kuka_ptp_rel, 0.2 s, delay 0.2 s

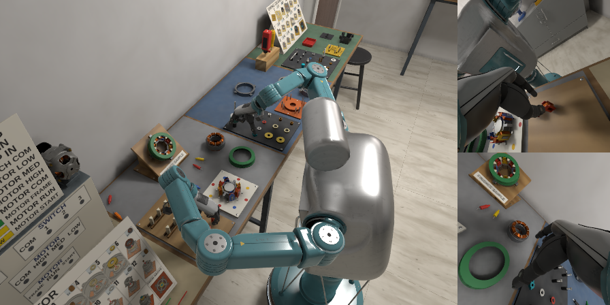R joints 132 74 -99 137 71 -88 77, 468 -299 124, 0 0 -100, 97 -26 0, 72, tips 16 -12 123, 15 106 124, 6 43 74. L joints 113 29 -95 81 129 -108 -116, 480 161 76, 0 0 -100, 99 12 0, 14, tips 15 -27 124, 15 -67 125, 6 -43 74. Torso joints 168. Base. Camera 245 750 1062, 18 -68 -71, -97 -26 0

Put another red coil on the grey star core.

L: PTP_REL {A1 -1.09, A2 0.00, A3 -0.14, A4 0.08, A5 -0.94, A6 0.75, A7 -0.35}
L: GRIP(7.2)
L: SET_thumb({thumb_x -0.1, thumb_y -3.7, thumb_z 0.0})
L: SET_index({index_x 0.1, index_y 2.8, index_z 0.0})
